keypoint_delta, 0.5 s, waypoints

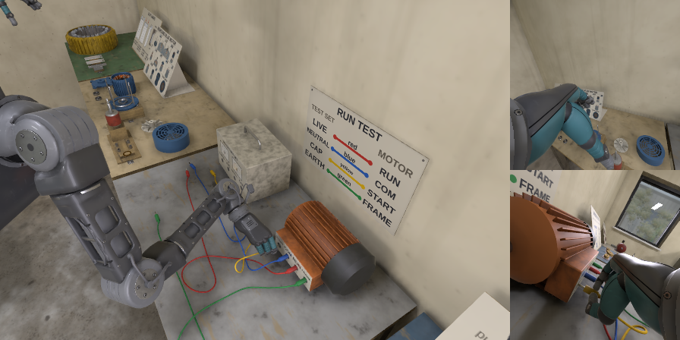R 46 798 559, 36 91 -19, 52 -37 -77, 2, tips 19 32 108, 19 54 110, 7 45 63, -10 43 55. L -751 279 1121, 51 86 7, -24 22 -95, 96, tips 15 12 123, 21 -106 124, 4 -106 125, -13 -107 122. Base. Camera 840, 0 65 76, 100 0 0

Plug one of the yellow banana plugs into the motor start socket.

R510497508495501492489504499t499512492i504483488r500500501 L500500500 B500500500
